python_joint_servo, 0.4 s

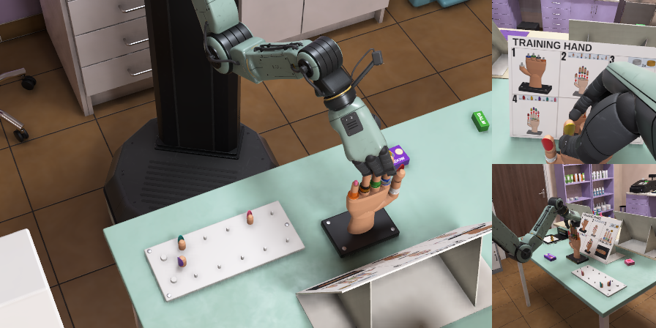R joints -46 27 104 3 -84 41, 504 525 241, -15 48 -87, 96 29 0, 13, tips 19 33 148, 20 79 150, 8 53 87, -13 48 79. Torso joints 669. Base. Camera 1562 367 1562, -60 -8 -79, -14 99 1
arm.servo_j([-0.810, 0.466, 1.812, 0.054, -1.472, 0.708])
arm.gripper.move(0.013)
arm.move_thumb(0.019, 0.033, 0.148)
arm.move_index(0.020, 0.079, 0.150)
arm.move_middle(0.008, 0.053, 0.087)
arm.move_ring(-0.013, 0.048, 0.079)
torso.move(0.669)
base.move(0.000, 0.000, 0.000)

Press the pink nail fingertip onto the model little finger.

arm.servo_j([-0.794, 0.475, 1.847, 0.065, -1.516, 0.699])
arm.gripper.move(0.008)
arm.move_thumb(0.020, 0.035, 0.148)
arm.move_index(0.021, 0.076, 0.149)
arm.move_middle(0.008, 0.052, 0.088)
